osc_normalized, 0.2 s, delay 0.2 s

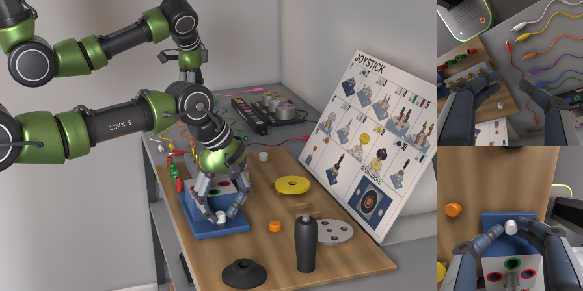R 486 -116 52, -9 -2 -100, -99 -12 10, 22, tips 0 -20 145, 12 19 147, -12 19 147. L 523 310 143, -3 -6 -100, 50 87 -7, 29, tips 0 24 146, 12 -23 146, -12 -23 146. Base. Camera 272 -1111 601, 20 91 -37, 97 -23 -6

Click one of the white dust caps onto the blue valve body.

[-0.006, 0.001, 0.031, 0.010, -0.036, 0.000, 0.61, 0.000, -0.006, 0.000, 0.000, 0.007, 0.001, 0.000, 0.000, 0.000, 0.000, 0.000, 0.000, 0.000, 0.000, 0.000, 0.53, 0.000, 0.000, 0.000, 0.000, 0.000, 0.000, 0.000, 0.000, 0.000, 0.000, 0.000, 0.000]
